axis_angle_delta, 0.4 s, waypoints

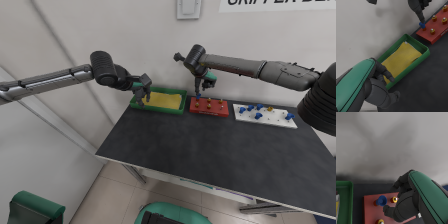R 668 -11 94, 0 -1 -100, 82 -57 0, 19, tips 15 23 124, 15 71 125, 6 43 74, -10 41 66, -21 39 60. L 493 217 129, 0 0 -100, -99 12 0, 12, tips 15 -27 124, 15 -66 126, 6 -43 74, -10 -40 66, -21 -39 60. Base. Head 14 35. Camera 173 22 445, 65 20 -73, 24 -97 -5

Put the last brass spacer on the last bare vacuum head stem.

right position: 0.1 -4.1 0.2; rotation: 0.00 0.00 1.00 3.4; gripper: 1.0; thumb: 0.1 0.9 -0.1; index: 0.1 -0.8 -0.1; middle: 0.0 0.0 0.0; ring: 0.0 0.0 0.0; little: 0.0 0.0 -0.1
left position: 0.0 -0.1 0.0; gripper: 1.2; thumb: 0.0 0.0 0.0; index: 0.0 0.0 -0.1; middle: 0.0 0.0 0.0; ring: 0.0 0.0 -0.1; little: 0.0 0.0 0.0
base: 0.0 0.0 0.0
